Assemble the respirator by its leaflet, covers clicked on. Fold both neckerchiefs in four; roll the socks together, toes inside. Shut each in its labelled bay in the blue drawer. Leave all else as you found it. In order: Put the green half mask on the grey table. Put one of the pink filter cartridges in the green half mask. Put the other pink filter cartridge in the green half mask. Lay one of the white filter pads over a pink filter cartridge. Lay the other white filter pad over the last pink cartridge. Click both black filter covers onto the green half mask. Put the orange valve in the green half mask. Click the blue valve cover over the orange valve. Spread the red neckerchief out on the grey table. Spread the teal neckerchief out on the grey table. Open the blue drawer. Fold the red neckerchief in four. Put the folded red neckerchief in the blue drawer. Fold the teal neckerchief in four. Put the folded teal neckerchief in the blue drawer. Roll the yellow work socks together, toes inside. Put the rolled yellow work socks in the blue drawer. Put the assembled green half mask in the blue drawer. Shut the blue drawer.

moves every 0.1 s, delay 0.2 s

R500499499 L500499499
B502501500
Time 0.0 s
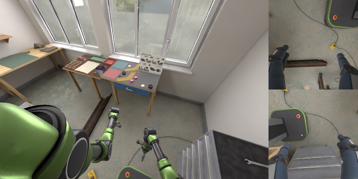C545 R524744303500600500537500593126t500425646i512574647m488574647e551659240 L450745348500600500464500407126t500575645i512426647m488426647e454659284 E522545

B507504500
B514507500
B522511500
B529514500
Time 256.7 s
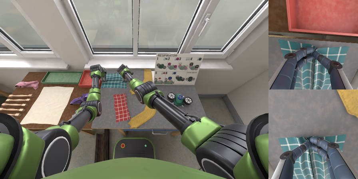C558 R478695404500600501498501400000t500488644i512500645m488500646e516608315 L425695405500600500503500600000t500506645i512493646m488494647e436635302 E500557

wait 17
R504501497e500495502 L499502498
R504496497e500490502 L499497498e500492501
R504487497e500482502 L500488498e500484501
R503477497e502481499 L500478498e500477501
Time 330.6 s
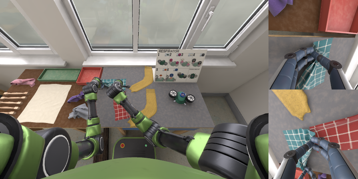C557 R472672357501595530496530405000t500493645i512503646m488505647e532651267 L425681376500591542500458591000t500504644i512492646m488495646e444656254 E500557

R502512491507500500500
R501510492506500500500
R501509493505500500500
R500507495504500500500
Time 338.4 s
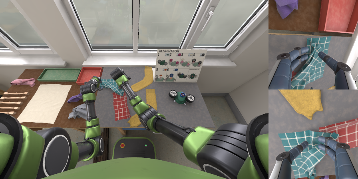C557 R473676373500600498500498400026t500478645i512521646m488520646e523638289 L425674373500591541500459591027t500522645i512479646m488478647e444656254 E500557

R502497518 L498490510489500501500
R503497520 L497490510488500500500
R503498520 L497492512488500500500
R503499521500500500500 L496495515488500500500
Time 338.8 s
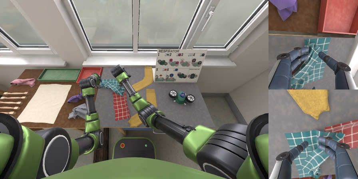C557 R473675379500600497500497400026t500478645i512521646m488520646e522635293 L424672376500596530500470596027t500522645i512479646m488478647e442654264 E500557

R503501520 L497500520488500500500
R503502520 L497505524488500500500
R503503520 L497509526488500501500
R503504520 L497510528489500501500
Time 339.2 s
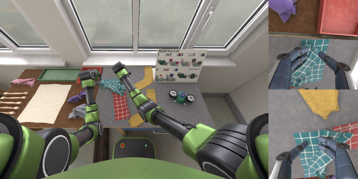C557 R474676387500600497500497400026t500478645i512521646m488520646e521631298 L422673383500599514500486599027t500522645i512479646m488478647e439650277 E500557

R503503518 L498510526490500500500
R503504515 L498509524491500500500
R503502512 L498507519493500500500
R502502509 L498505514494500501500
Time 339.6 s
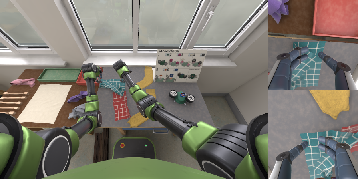C557 R474677393500600497500497400026t500478645i512521646m488520646e520626303 L421677391500600503500497600027t500522645i512479646m488478647e437644290 E500557

R502500506 L499502508
hold
L501499500500500500500
hold
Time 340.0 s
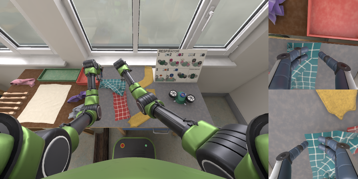C557 R475678395500600497500497400026t500478645i512521646m488520646e520624305 L421678395500600497500503600027t500522645i512479646m488478647e437640295 E500557

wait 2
R500505499 L500505498500499500500
R500511498 L499511496500498500500
R500516497500499500500 L498516495501497500500
R500516497 L497516495501497500500
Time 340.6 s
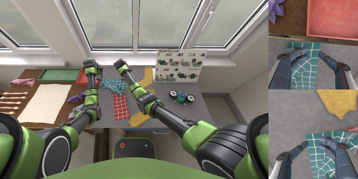C557 R475679396500600497500497400026t500478645i512521646m488520646e519624305 L421679395500600497500503600027t500522645i512479646m488478647e437640295 E500557

R501511498 L498511496
R501506498
hold
R501500499 L501500499
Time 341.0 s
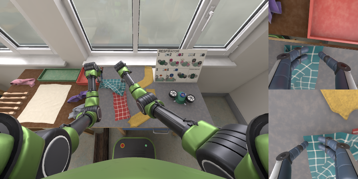C557 R474684395500600497501497400026t500478645i512521646m488520646e519624305 L420684394500600498497502600027t500522645i512479646m488478647e437642293 E500557

hold
hold
R501499499 L501500499
R501501499 L501501499
R501503499 L501503499
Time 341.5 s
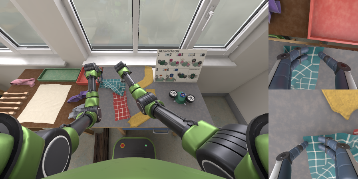C557 R474685395500600497501497400026t500478645i512521646m488520646e519624305 L420685393500600498497502600027t500522645i512479646m488478647e437642293 E500557

R501504499 L501504499
R501504499 L501504499
R501505498 L501504498
hold
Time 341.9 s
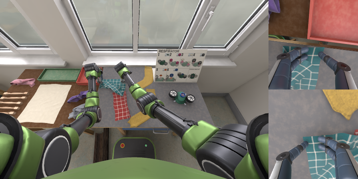C557 R474685395500600498501498400025t500479645i512521646m488520646e519623305 L420685394500600498497502600026t500522645i512479646m488478647e437642293 E500557

hold
R501504498 L501504499
Rt500499501
Lt500501501m500501500
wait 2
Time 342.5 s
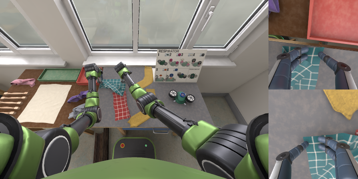C557 R474686396500600498501498400025t500479645i512521646m488520646e519624306 L419686394500600499497501600025t500521645i512479646m488479647e436642293 E500557

Rt500504500i500496500m500495500 Lt500496500i500504500m500505500
hold
Lt500496500i500504500m500505500
Rt500504500i500496500m500495500 Lt500496500i500504500m500505500
Rt500504500i500496500m500495500 Lt500497501i500504500m500505500
Rt500504500i500496500m500495500 Lt500497501i500504500m500505500
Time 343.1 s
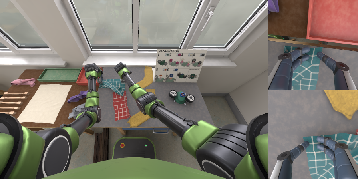C557 R474685396500600498501498400018t500481645i512517646m488516646e519623305 L419686394500600499497501600016t500517645i512483646m488484646e436642293 E500557

Rt500504500i500496500m500495500 L500503498t500497500i500504500m500505500
Rt500504500i500496500m500495500 Lt500496500i500504500m500505500
Rt500504500i500496500m500495500 L500504497t500496500i500504500m500505500
R502505497t500504500i500496500m500495500 Lt500497501i500504500m500505500
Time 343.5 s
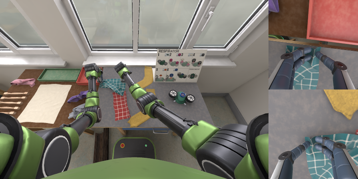C557 R474685396500600498501498400011t500484645i512513646m488511647e519623306 L419686394500600499497501600008t500513645i512488646m488489646e436642293 E500557

Rt500504500i500496500m500495500 Lt500497501i500504500m500504500
Rt500504500i500496500m500495500 Lt500497500i500504500m500504500
Rt500504500i500496500m500495500 Lt500496500i500504500m500505500
Rt500504500i500496500m500496500 Lt500501500i500505500m500505500
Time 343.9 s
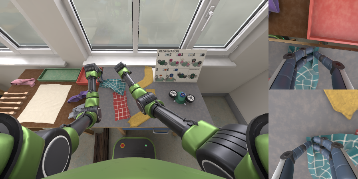C557 R474685396500600498501498400002t500488645i512508646m488505646e519624306 L419686394500600499497501600000t500509645i512492646m488494647e436642293 E500557

Rt500504500i500496500 Li500505500m500501500
R501505497t500505500i500495500 Li500505500
Rt500506500i500495500 L501504499t500496498i500503498m500504498
R501505497t500502499i500498499m500498499 Lt500488495i500507496m500510496
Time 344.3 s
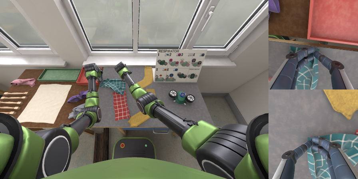C557 R474685396500600498501498400000t500489646i512504647m488502647e519623306 L419686394500600498497502600000t500510645i512496647m488495647e436642294 E500557

R501505497t500510495i500493496m500491496 Lt500481491i500513493m500516493
Rt500518491i500487493m500485493 Lt500480489i500514492m500517491
Rt500523488i500483492m500481491
Ri500484492m500482491 Lt500481490m500516492
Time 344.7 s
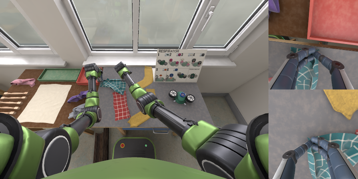C557 R474685396500600498501498400000t500491645i512501646m488502647e519623306 L419686394500600498497502600000t500507644i512498645m488497646e436642294 E500557

hold
hold
L500504499
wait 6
R501505498
hold
hold
hold
hold
R501504498
hold
hold
L501503498
R501502498 L501501498
R501498498e500493501 L500497498e500494500
R501492498e500487501 L500491499e500487501
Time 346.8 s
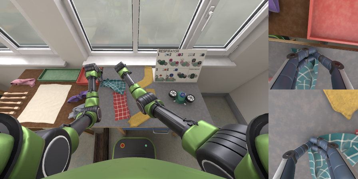C557 R474685396500600498501498400000t500491645i512501646m488501647e519623306 L419686394500600498497502600000t500507644i512498645m488497646e436642294 E500557

R501484498e500480501 L500483499e500480501
R501475498e500476501 L501475498e500476501
R502470498e500473501 L501470498e500473502
R502467498e500472502 L501467499e500472503
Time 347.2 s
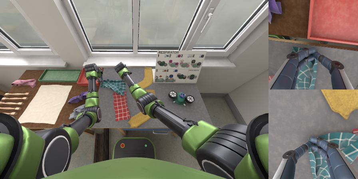C557 R476682395500600497500497400000t500491645i512501646m488501647e521621305 L421682394500600498497502600000t500507644i512498645m488497646e438639293 E500557

R502469499e500471502 L501468500e500472503
R501471499e499471502 L501471500e500472503
R501473499e499471502 L501473499e500472502
R501473499e499471502 L501473499e500472502
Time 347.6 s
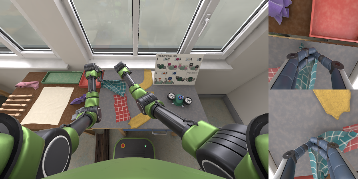C557 R474685394500600497501497400000t500491645i512501646m488501647e519624304 L419685393500600498496502600000t500507644i512498645m488497646e437642292 E500557

R501474499e499471502 L501474498e500472502
R501473499e499471502 L501473498e500472502
R501472499e499471502 L501472499e500472502
R501472499e500471502 L501472499e499472502
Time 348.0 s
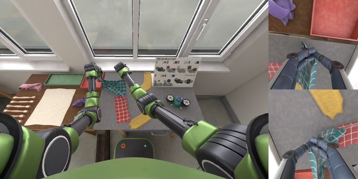C558 R475681395500600497499497400000t500491645i512501646m488501647e518621304 L420681394500600498499502600000t500507644i512498645m488497646e435639293 E500557

R501472498e500471502 L501472499e499472502
R501473498e500471502 L501473499e500472502
R501473498e500471502 L501472499e499472502
R501474499e499471502 L501473499e499472502
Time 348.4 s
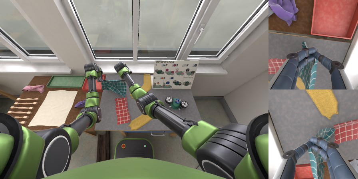C557 R476680395500600497500497400000t500491645i512501646m488501647e521620304 L422681394500600498498502600000t500507644i512498645m488497646e438637293 E500557

R501473499e499471502 L501473499e499472502
R501472499e500471502 L501473499e499472502
R501472499e500471502 L500473499e499472502
R502473499e500471502 L500473499e499472502
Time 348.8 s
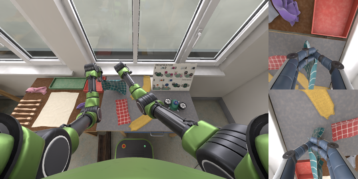C557 R473684397500600497501497400000t500491645i512501646m488501647e518623306 L418684395500600498497502600000t500507644i512498645m488497646e435641294 E500557

R502474499e500471502 L501473499e499472502
R502474499e500471502 L501473499e500472502
R501473498e499471502 L501473499e500472502
R501473498e499471502 L501473498e500472502
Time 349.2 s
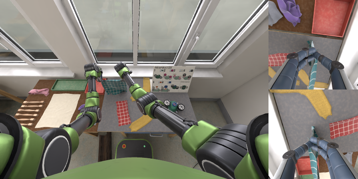C557 R474683398500600497500497400000t500491645i512501646m488501647e518622307 L419683397500600498498502600000t500507644i512498645m488497646e435639296 E500557

R501472498e499471502 L501473498e500472502
R501474499e499471502 L501474499e500472502
R501478499e499471503 L501478499e500473502
R501483499e499475503 L501483499e500477502
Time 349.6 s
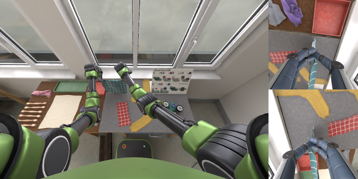C558 R477681396500600497502497400000t500491645i512501646m488501647e524621306 L423682394500600498496502600000t500507644i512498645m488497646e441639293 E500557

R502489498e499483503 L501489499e500484502
hold
hold
R501498499
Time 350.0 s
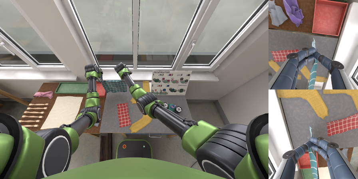C558 R477688392500600497499497400000t500491645i512501646m488501647e521625301 L422688391500600498498502600000t500507644i512498645m488497646e438643290 E500557

hold
hold
hold
hold
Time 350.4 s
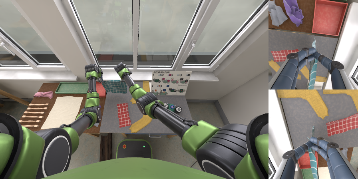C558 R477688392500600497499497400000t500491645i512501646m488501647e521625301 L422688391500600498498502600000t500507644i512498645m488497646e438643290 E500557

hold
hold
hold
hold
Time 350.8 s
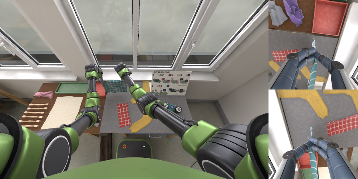C558 R477688392500600497499497400000t500491645i512501646m488501647e521625301 L422688391500600498498502600000t500507644i512498645m488497646e438643290 E500557

hold
hold
hold
hold
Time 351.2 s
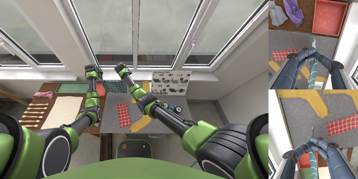C558 R477688392500600497499497400000t500491645i512501646m488501647e521625301 L422688391500600498498502600000t500507644i512498645m488497646e438643290 E500557

hold
hold
hold
hold
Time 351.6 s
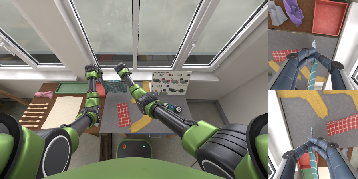C558 R477688392500600497499497400000t500491645i512501646m488501647e521625301 L422688391500600498498502600000t500507644i512498645m488497646e438643290 E500557

hold
hold
hold
R502500502504500500500 L502499503504500500500
R503501507508500500500 L502500507508500500500
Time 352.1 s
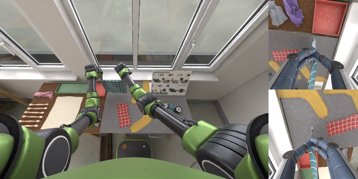C558 R477688392500600497499497400000t500491645i512501646m488501647e521625301 L422688391500600498498502600000t500507644i512498645m488497646e438643290 E500557

R504502511513500500500 L503501512513500500500
R504503514517501500500 L503501516517501500500
R505503517520501500500 L504502519519501500500
R505504518521500500500 L504503520521501500500
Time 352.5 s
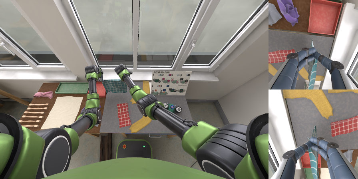C558 R477689396501600510499510400000t500491645i512501646m488501647e522628298 L422689395500599510498490599000t500507644i512498645m488497646e438645287 E500557

R505503519522500500500 L505504521522501500500
R505504519522500500500 L505505521522501500500
R504503518520500501500 L504503520520501501500
R504504515518500500500 L503503517518501501500
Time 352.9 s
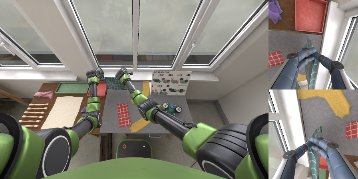C558 R479690403501594534498534406000t500491645i512501646m488502647e523633294 L424690403501594534500466594000t500507644i512498645m488497646e439648282 E500557

R503502512515500500500 L503502514515501500500
R502502509512500500500 L502501510512500500500
L501500505507500500500
hold
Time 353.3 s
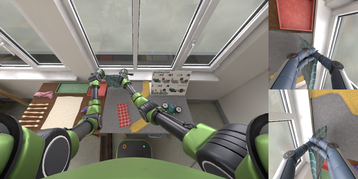C558 R479692409501586552498552414000t500492645i512501646m488502647e523634293 L424691410501586551501449586000t500507644i512498645m488497646e439649280 E500557

hold
R502498499501500500500
L501499499
hold
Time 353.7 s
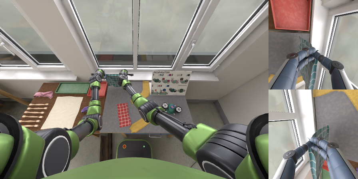C558 R479692410501585553498553415000t500492645i512501646m488502647e524634293 L424691410501585553501447585000t500507644i512498645m488497646e439649280 E500557

hold
hold
hold
hold
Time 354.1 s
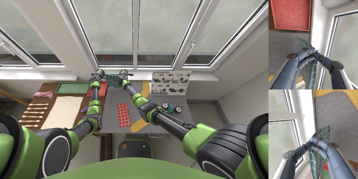C558 R480692410501585553499553415000t500492645i512501646m488502647e524634293 L424692410501585553501447585000t500507644i512498645m488497646e439649280 E500557

Re501504501 Le500503502
Re501509500 L502498499e500507502
R502498498e501513499 Le500511502
Re501515499 Le500512502
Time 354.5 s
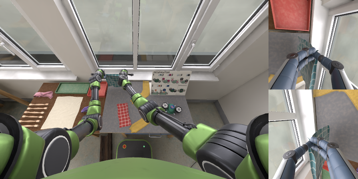C558 R480691410501585553498553415000t500492645i512501646m488502647e524635293 L424691410501585553501447585000t500507644i512498645m488497646e439650280 E500557

Re501517499 Le500514502
Re501519500 Le500517502
R501498499e501521500 Le499519503
Re501523500 Le499521503
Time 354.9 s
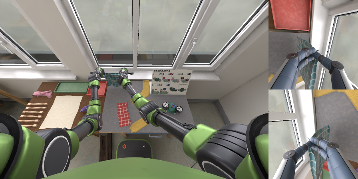C557 R478681419501585553498553415000t500492645i512501646m488502647e522631301 L423681420501585553501447585000t500507644i512498645m488497646e437644290 E500557

Re500524500 Le499523504
Re500525501 Le499524504
Re500525501 Le499524505
Re500525502 Le499523506
